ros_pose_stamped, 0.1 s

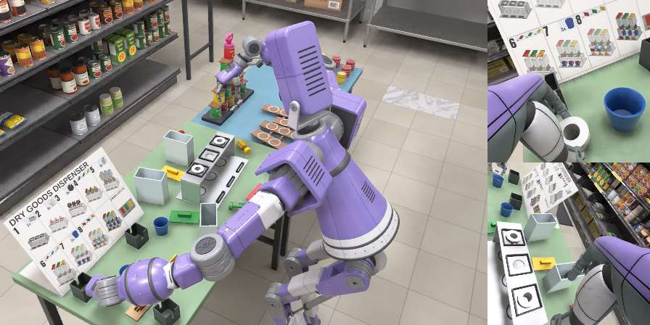R 518 -243 311, 0 0 -100, 64 77 0, 35, tips 15 12 124, 15 81 125, 6 44 74, -10 40 66. L 480 562 41, -1 -32 -95, -100 2 0, 24, tips 15 -19 124, 15 -73 125, 6 -44 70, -10 -40 62. Base. Camera -240 1123 1248, 34 -69 -63, -89 -46 3
right_pose: {position: {x: 0.5179, y: -0.2432, z: 0.3110}, orientation: {x: -0.338, y: -0.941, z: -0.001, w: 0.002}}
right_gripper: {position: 0.0348}
right_thumb: {thumb_x: 0.0147, thumb_y: 0.0124, thumb_z: 0.1242}
right_index: {index_x: 0.0154, index_y: 0.0807, index_z: 0.1252}
right_middle: {middle_x: 0.0062, middle_y: 0.0437, middle_z: 0.0743}
right_ring: {ring_x: -0.0102, ring_y: 0.0402, ring_z: 0.0660}
left_pose: {position: {x: 0.4801, y: 0.5621, z: 0.0409}, orientation: {x: 0.690, y: -0.706, z: 0.111, w: 0.115}}
left_gripper: {position: 0.0245}
left_thumb: {thumb_x: 0.0153, thumb_y: -0.0190, thumb_z: 0.1242}
left_index: {index_x: 0.0155, index_y: -0.0731, index_z: 0.1250}
left_middle: {middle_x: 0.0064, middle_y: -0.0438, middle_z: 0.0703}
left_ring: {ring_x: -0.0103, ring_y: -0.0399, ring_z: 0.0623}
base: {forward: 0.0000, left: 0.0000, turn_left: 0.000}

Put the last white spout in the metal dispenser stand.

right_pose: {position: {x: 0.5180, y: -0.2432, z: 0.3110}, orientation: {x: -0.338, y: -0.941, z: -0.001, w: 0.001}}
right_gripper: {position: 0.0346}
right_thumb: {thumb_x: 0.0148, thumb_y: 0.0119, thumb_z: 0.1242}
right_index: {index_x: 0.0154, index_y: 0.0802, index_z: 0.1252}
right_middle: {middle_x: 0.0062, middle_y: 0.0438, middle_z: 0.0739}
right_ring: {ring_x: -0.0102, ring_y: 0.0402, ring_z: 0.0661}
left_pose: {position: {x: 0.4800, y: 0.5621, z: 0.0619}, orientation: {x: 0.687, y: -0.709, z: 0.111, w: 0.116}}
left_gripper: {position: 0.0099}
left_thumb: {thumb_x: 0.0160, thumb_y: -0.0319, thumb_z: 0.1222}
left_index: {index_x: 0.0171, index_y: -0.0592, index_z: 0.1220}
left_middle: {middle_x: 0.0064, middle_y: -0.0438, middle_z: 0.0673}
left_ring: {ring_x: -0.0103, ring_y: -0.0399, ring_z: 0.0593}
base: {forward: -0.0002, left: 0.0001, turn_left: 0.000}
